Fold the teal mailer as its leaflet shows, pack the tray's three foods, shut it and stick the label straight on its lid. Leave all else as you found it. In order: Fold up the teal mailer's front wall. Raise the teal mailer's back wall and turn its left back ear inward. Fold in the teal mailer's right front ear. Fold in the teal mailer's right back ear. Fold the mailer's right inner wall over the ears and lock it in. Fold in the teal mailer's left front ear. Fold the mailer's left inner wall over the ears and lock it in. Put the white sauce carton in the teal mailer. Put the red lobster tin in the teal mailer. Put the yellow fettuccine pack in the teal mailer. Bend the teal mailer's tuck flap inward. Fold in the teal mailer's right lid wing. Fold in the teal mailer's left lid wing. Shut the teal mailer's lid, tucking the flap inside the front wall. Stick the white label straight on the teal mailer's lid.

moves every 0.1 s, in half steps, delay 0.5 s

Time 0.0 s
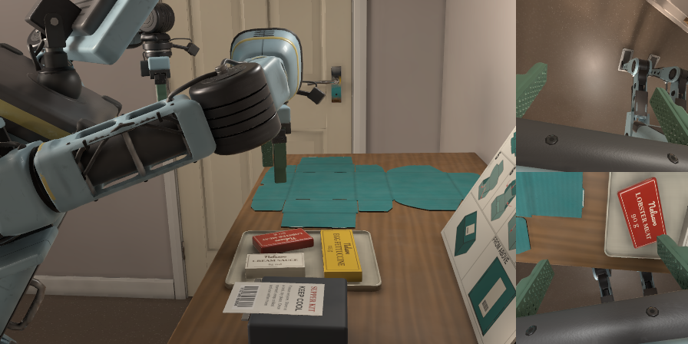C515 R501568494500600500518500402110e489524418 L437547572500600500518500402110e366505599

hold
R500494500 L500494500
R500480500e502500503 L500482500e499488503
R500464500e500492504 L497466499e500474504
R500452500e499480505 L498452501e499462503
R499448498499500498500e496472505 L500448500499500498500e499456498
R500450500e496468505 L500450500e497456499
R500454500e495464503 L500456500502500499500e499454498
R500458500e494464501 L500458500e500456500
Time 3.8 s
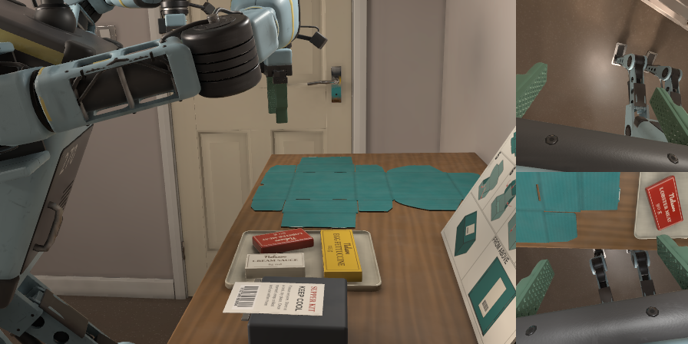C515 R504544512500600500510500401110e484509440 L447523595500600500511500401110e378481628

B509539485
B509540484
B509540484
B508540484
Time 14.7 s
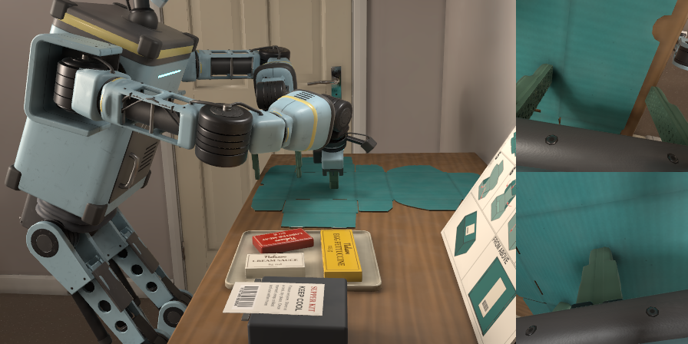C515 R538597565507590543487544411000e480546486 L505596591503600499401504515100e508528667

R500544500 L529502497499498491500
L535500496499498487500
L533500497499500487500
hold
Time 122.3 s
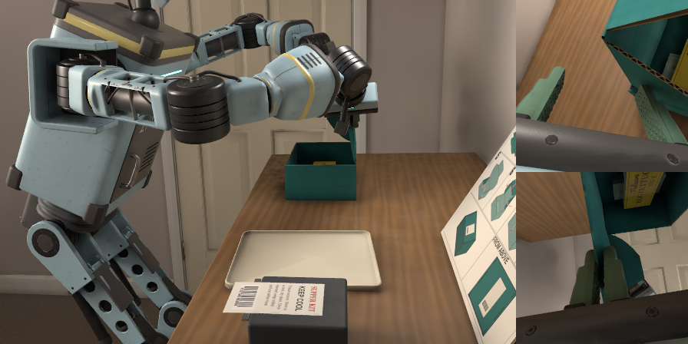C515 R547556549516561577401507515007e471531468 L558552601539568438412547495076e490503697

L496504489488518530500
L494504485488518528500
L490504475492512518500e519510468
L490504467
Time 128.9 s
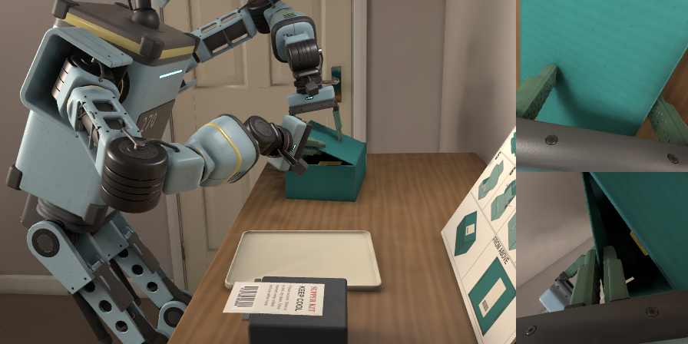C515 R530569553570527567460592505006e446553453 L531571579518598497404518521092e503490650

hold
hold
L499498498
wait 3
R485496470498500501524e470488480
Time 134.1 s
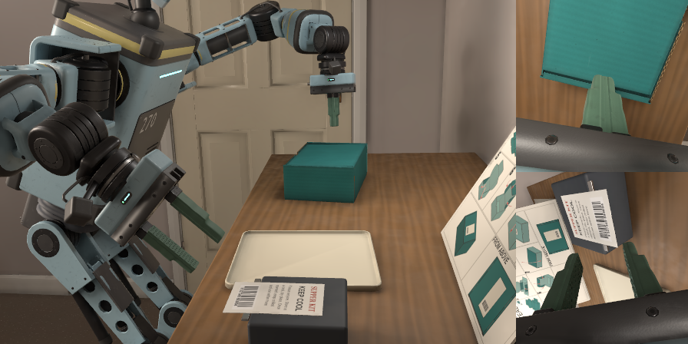C515 R479567404573567489434574510044e371519447 L544563593500598482404505526000e503496668

L499502498
hold
hold
hold
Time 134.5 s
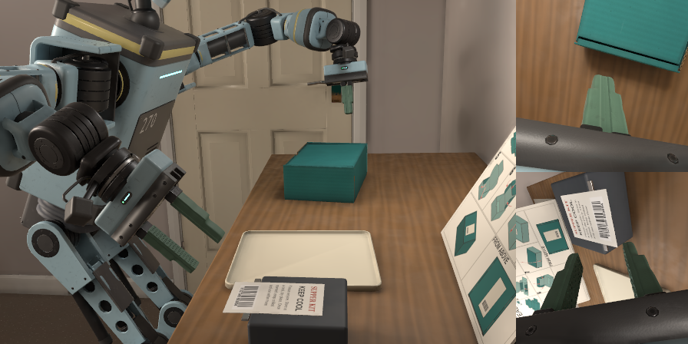C515 R479567404573567489434574510044e371519447 L554558605501595468403509524000e500500679

L500502500
hold
hold
hold
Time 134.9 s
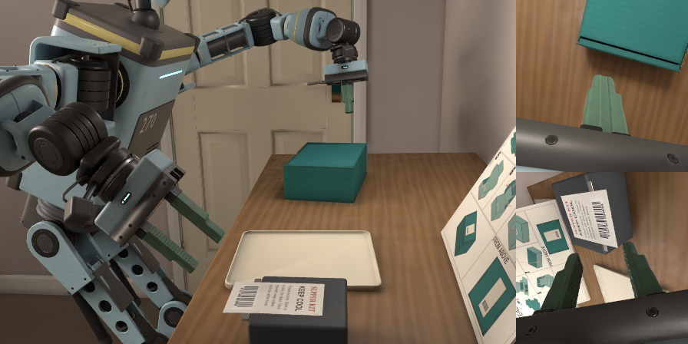C515 R479567404573567489434574510044e371519447 L554557605502594467404510525000e500500679

R510522485499500487500
R521544472498500476500
R526546469496500481500
R526534478498500492500
R526518489
R525508495
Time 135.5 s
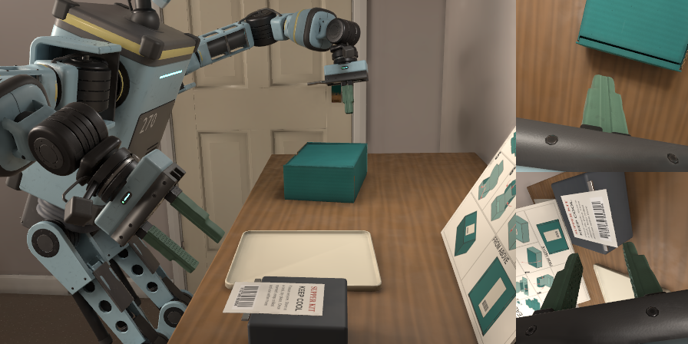C515 R479567404573567489434574510044e371519447 L554558605502594467404510525000e500500679

R523500496
R519496496
R511494498
R503498501
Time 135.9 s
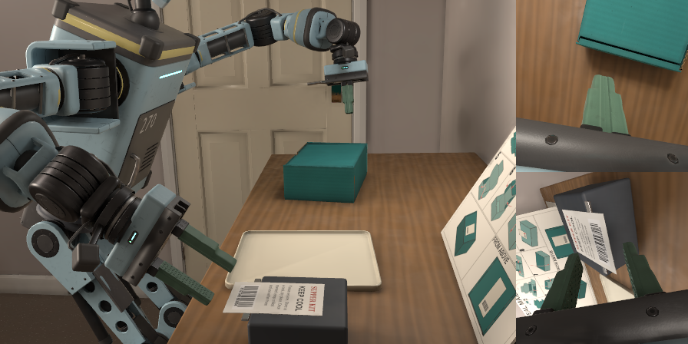C515 R484576398581558488443582508044e376525444 L554558605502594467404510525000e500500679

L500500500
R500500500
R500500500500500500460
R500500500500500500460
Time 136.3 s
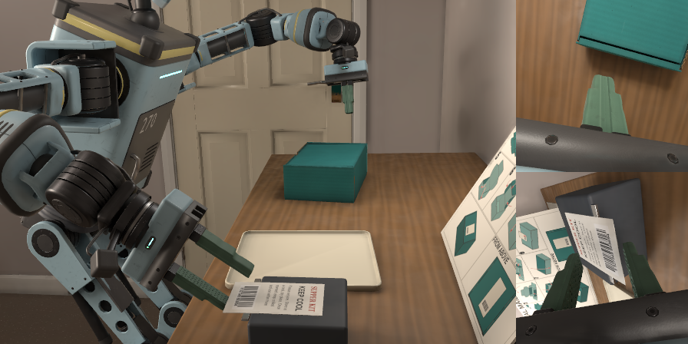C515 R489576397581557488443582508044e380525443 L554558605502594467404510525000e500500679

R500500500500500500465
hold
hold
hold
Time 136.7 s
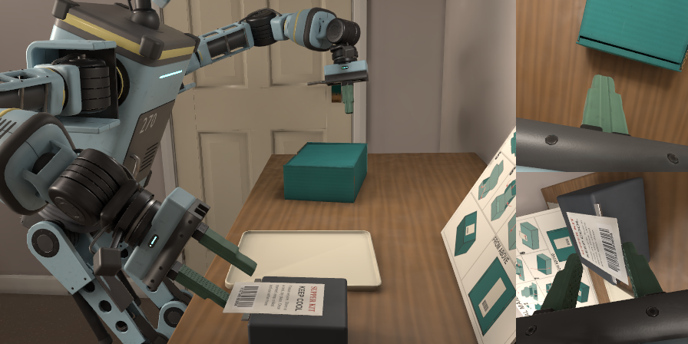C515 R490576397581558488443582508042e381525443 L554558605502594467404510525000e500500679

hold
hold
R496486500
R491468501
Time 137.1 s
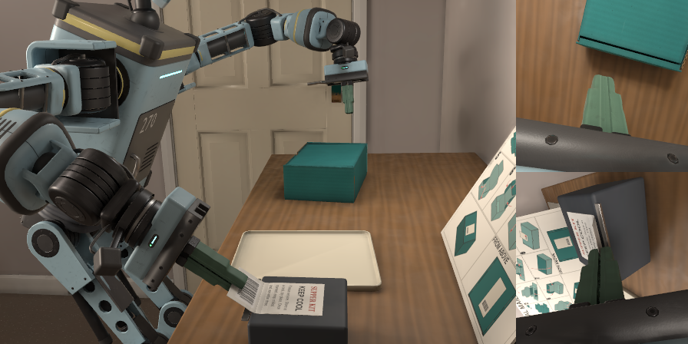C515 R490576397581557488443582508000e381525443 L554558605502594467404510525000e500500679

R483452503
R483444503
R484434505500500504500
R486426508503500510500e487492505
R493432525503500512500e493488504
R504442544502502511500e495484503
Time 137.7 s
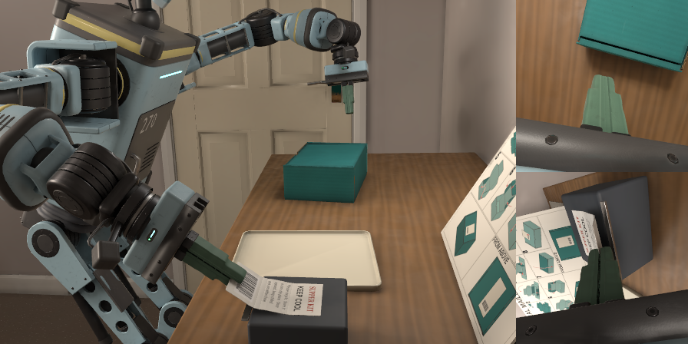C515 R489573397581558488443582508000e379524443 L554558605501594467404510525000e500501679

R515468570e493486504
R525480587501504502500e491484505 L502494499500500500500
R528498600e495488503 L500504500
R530496603500504500500e498490501
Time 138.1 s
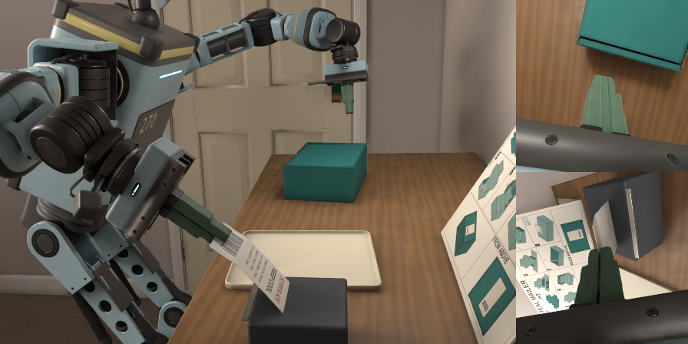C515 R485559398579561488440580509000e375522445 L554558605501594467404510525000e500500679

R530498603500504500500e511496496
R530502603
R530496600500504500500
R530500600
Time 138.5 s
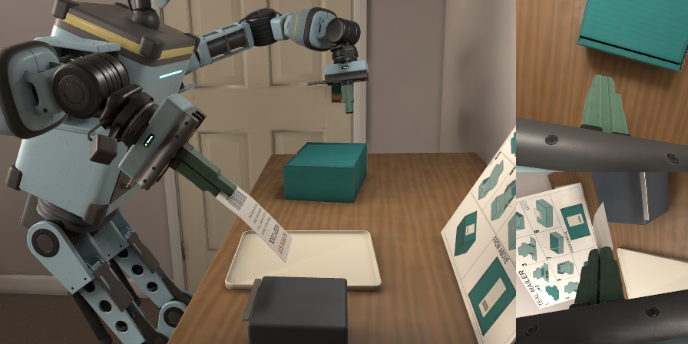C515 R488551412575565487436576511000e374518446 L554558605501594467404510525000e501501679

R535498600503504501500
R540498597
R549500592500504500500
R554502589
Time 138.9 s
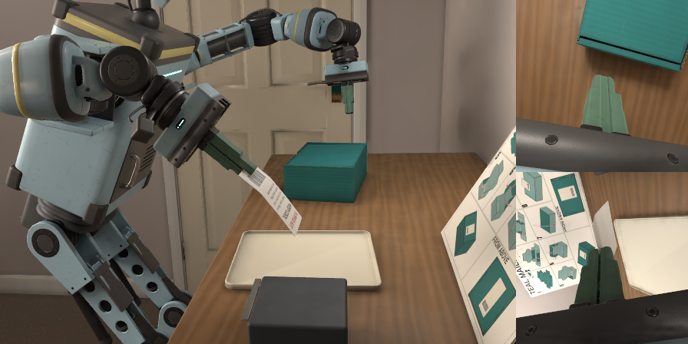C515 R494550434575565485436576512000e375517445 L554558605501595467404510525000e501500679

R558502589501502502500
R557502590501502502500
R551502593500504500500e627526507
R544504597e625518520
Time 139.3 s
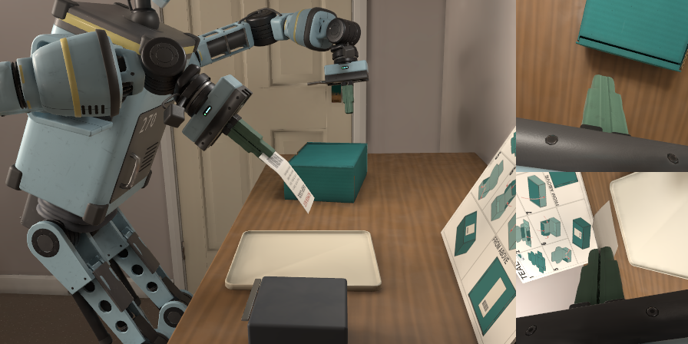C515 R501550456574566484436575514000e387519441 L554558605501595467404510525000e501500679

R537502599500502500500e621516529
R529504601501502502500e617516539
R519506605501504502500e616514548
R512504604500504500500e610510559
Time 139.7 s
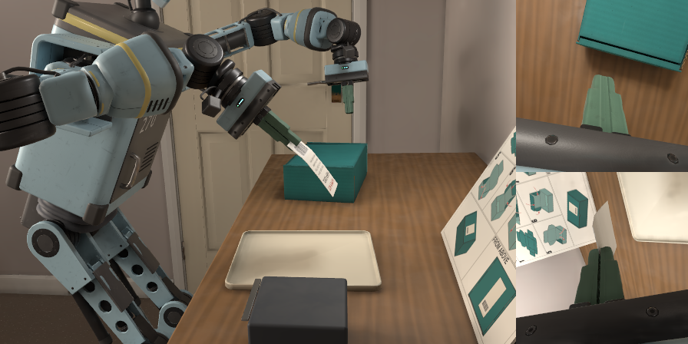C515 R513550476573566482436575516000e413526438 L554558605501595467404510525000e501500679

R504504606e605508566
R498504608500502500500e598492570
R497504606e590466575
R501502606502502499500e581444580
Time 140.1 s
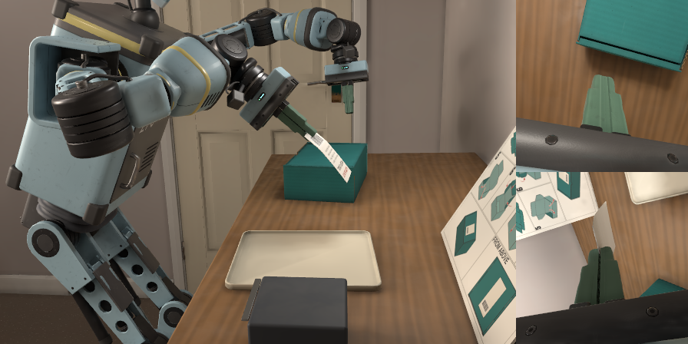C515 R521551497572567481436575517000e439530444 L554558605501595467404510525000e501500679

R510504605501502497500e573434587
R521504604499502494500e566428598
R527504602497500490500e556430604
R530504603497498490500e544432608
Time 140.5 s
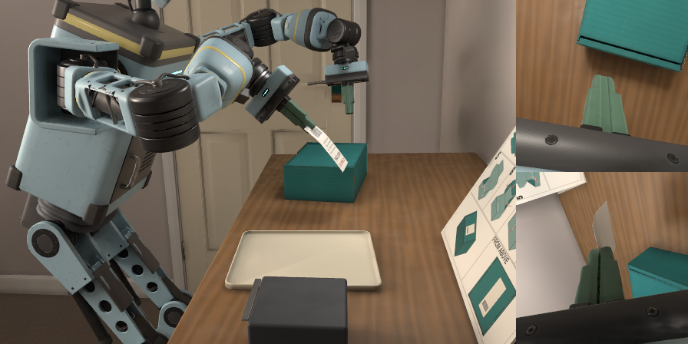C515 R522552520571567479436574519000e462530458 L554558605501595467404510525000e501501679

R530502603497498490500e536444613
R527504595498500489500e529472601
R516504560e517500562
hold
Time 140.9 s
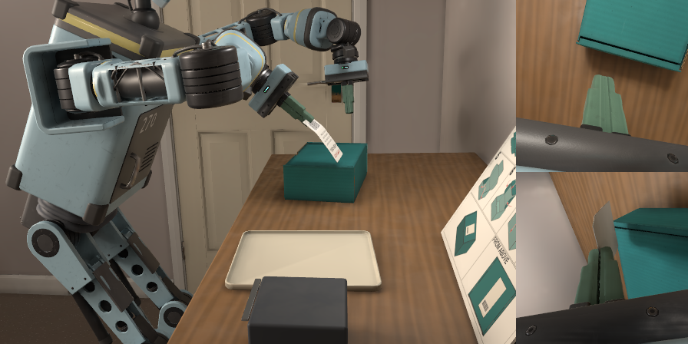C515 R524552543573564477438576519000e479517478 L554558605501595467404510525000e501500679

hold
hold
hold
hold
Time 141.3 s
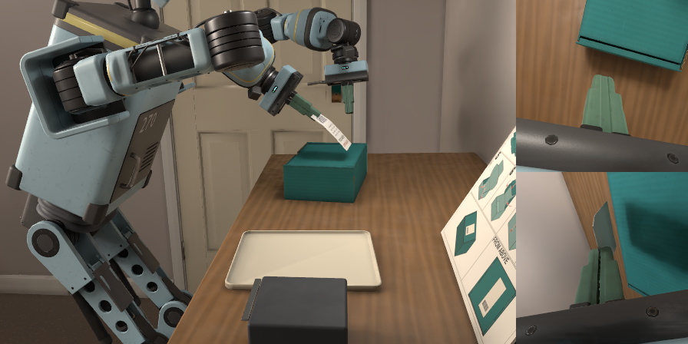C515 R530554565578558476445581517000e487506502 L554558605501595467404510525000e501501679

R497520499e500494507 L497508474
R495540499e501494513 L495514447
R490546499e504506514 L495518436
R485546502e505514513 L496518438
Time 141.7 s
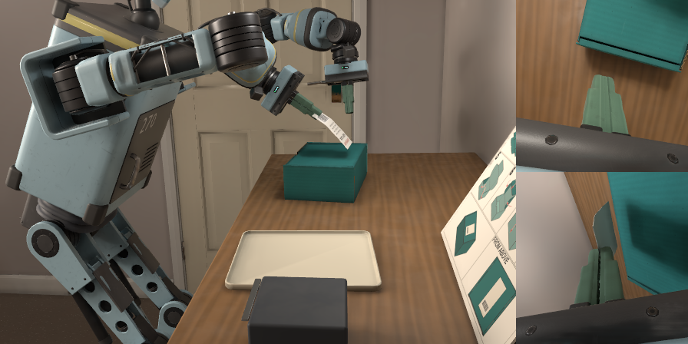C515 R531553567578557476445582517000e487506504 L554558605501595467404510525000e501500679

R482544506e506520515 L496516438499502498500
R482544506 L493518437
R484548505e506516522 L493520437
R489544504e503500526 L493516437
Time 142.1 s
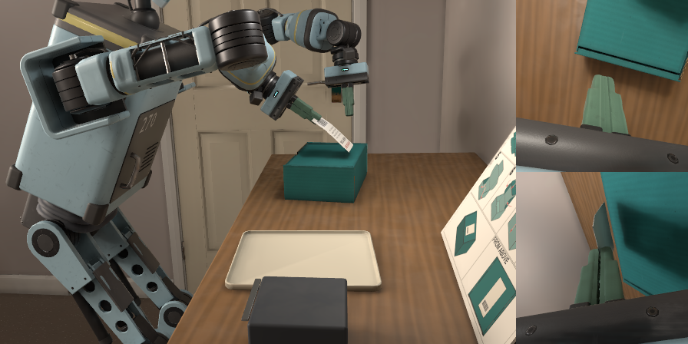C515 R530558567578557476445582517000e487506505 L554559600501595467404510525000e502501675

R492526502e501494518 L494516439
Re500496507 L495514443500502500500
L497512463
hold
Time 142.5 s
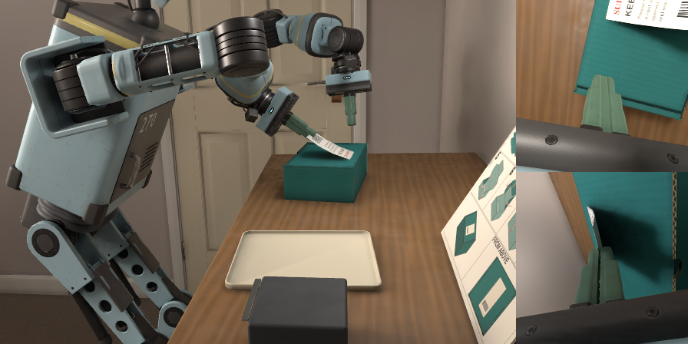C515 R526567568578557476445582517000e489510508 L553563586501595467404510526000e506502665

hold
hold
hold
hold
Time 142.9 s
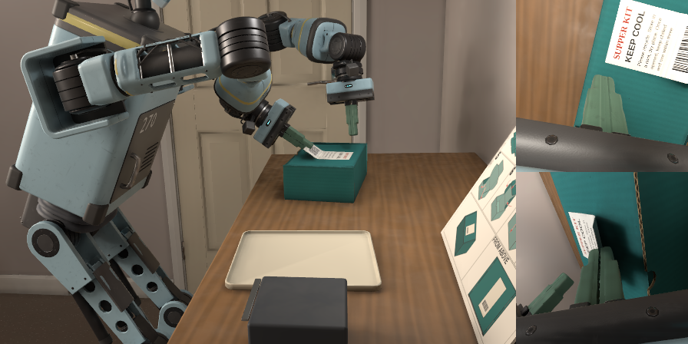C515 R525573568578557476445582517000e489509511 L551567573501595468404510526000e508504654

hold
L500498500
hold
hold
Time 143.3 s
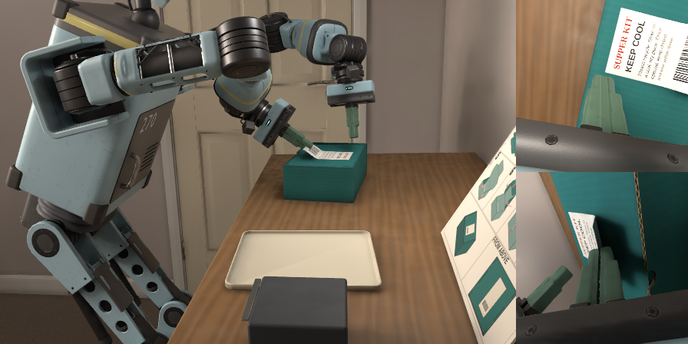C515 R525573568578557476445582517000e489509511 L551567571501595467404510526000e508504652

hold
L484512468
L470524436
L470530436e502508455
L480528458e499504470
L488526479
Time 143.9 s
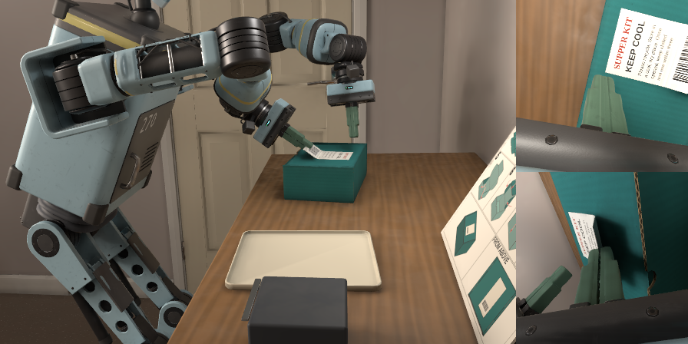C515 R525573568578557476445582517000e489509511 L551567571501595467404510526000e508504652

L493526492
L499514498
hold
hold
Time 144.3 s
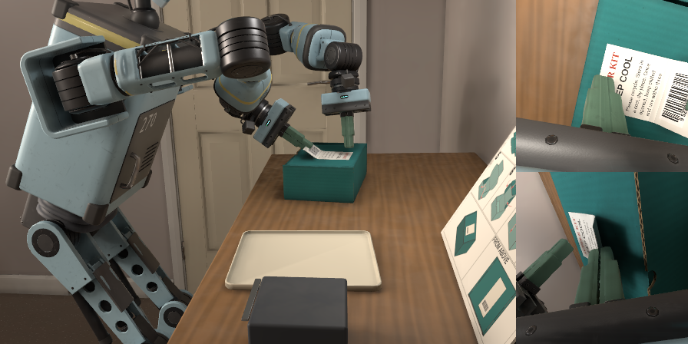C515 R525573568578557476445582517000e489509511 L546572560501595468404510526000e509506645

R498500501500500500510
R497496502500500500509
R490492503
R487488505
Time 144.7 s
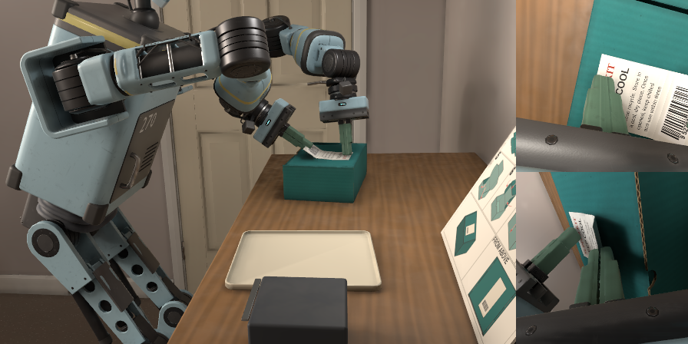C515 R525573568578557476445582517000e489509511 L545575559501595467404510526000e509507643

R482488506
R483484503e496474509 L500504500
R487462482502500503500e485446486 L500492500e501504502
R492440458503500510500e475438445 L495478503e498484508
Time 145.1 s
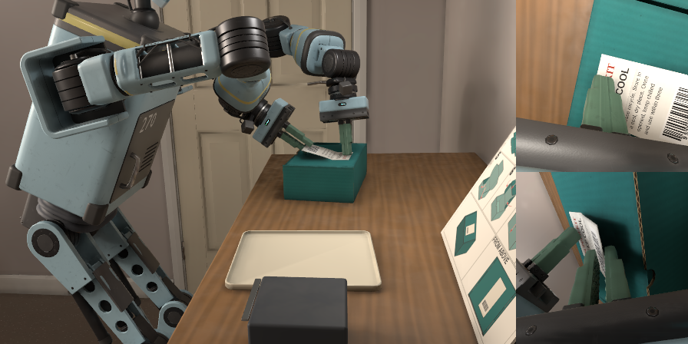C515 R524573568578557476445582517009e489509511 L545575559501595467404510526000e509507643

R498446432508500521500 L467480510e493466525
R498474413509500532500 L437498518e494472538
R501478402511500535500e447500369 L452504514e498482529
R497486400512500537500e440516373 L482516506e503498510
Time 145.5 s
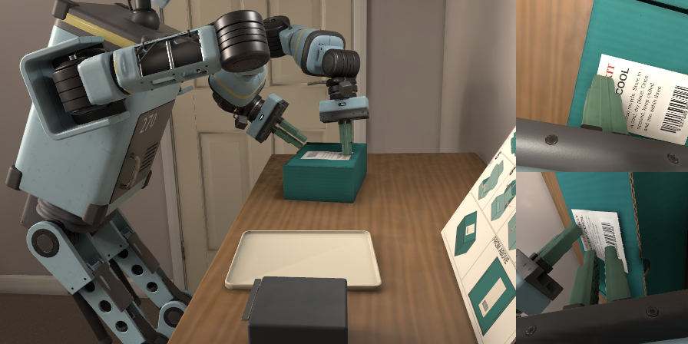C515 R520570569578558476445582517008e489506512 L545575559501595467404510526000e509507643

R488490396511500535500 L498526501e504512500
R482482397509500532500 L502516499e503508498
R471484399509500532500 L500512500e502506499
R470484404509500532500
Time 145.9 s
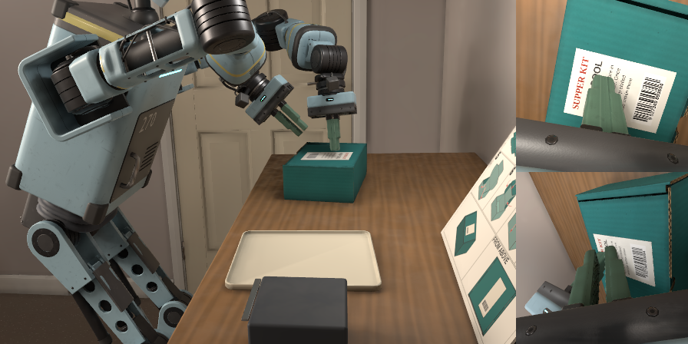C515 R520559553567571479432570521008e482497494 L537572561501595467404510526000e508503648

R481490439505500520500 L500502500
R495498480 L500492500
L500484500
L495480503
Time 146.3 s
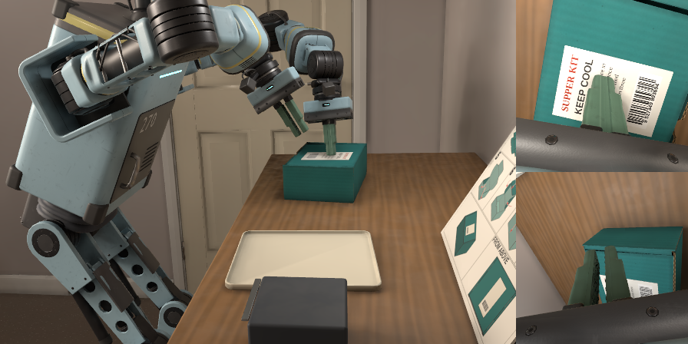C515 R517556531546587486416548526008e467499469 L536575562501594467404510526000e508503649

L465482511
L438490517e488466530
L451502515
L483512507
